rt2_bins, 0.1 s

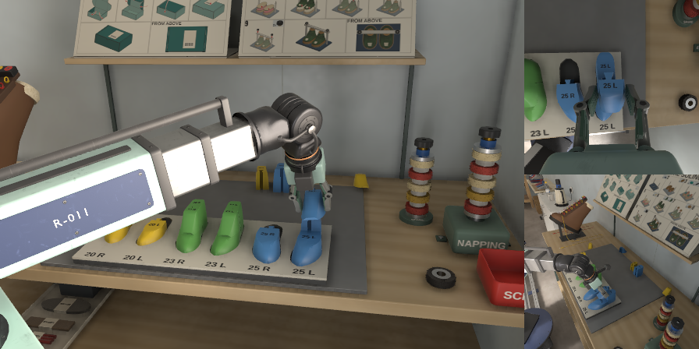R 700 -72 123, 40 16 -90, 58 -81 12, 46. Base. Camera 38 -641 532, 63 68 -37, 73 -68 -2

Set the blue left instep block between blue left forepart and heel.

0 128 128 128 128 128 128 167 128 128 128
